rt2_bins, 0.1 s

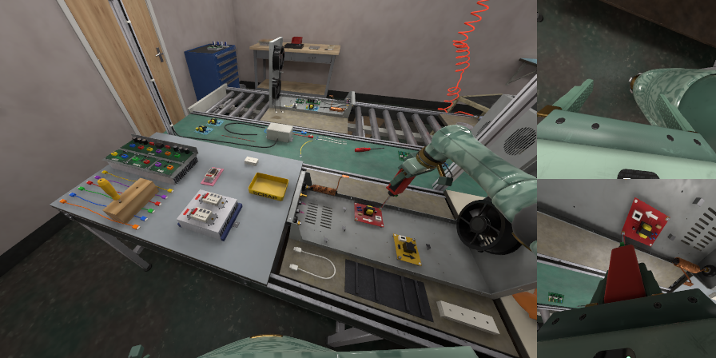R 571 -509 993, 22 7 -97, -29 96 1, 42. L 111 325 674, 37 -11 -92, -26 -97 1, 110. Base. Head -2 45. Camera 119 -3 1472, 71 -2 -71, -3 -100 0

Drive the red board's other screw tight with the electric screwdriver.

0 128 128 126 128 128 128 252 128 128 128 128 128 128 0 128 128 128 128 128
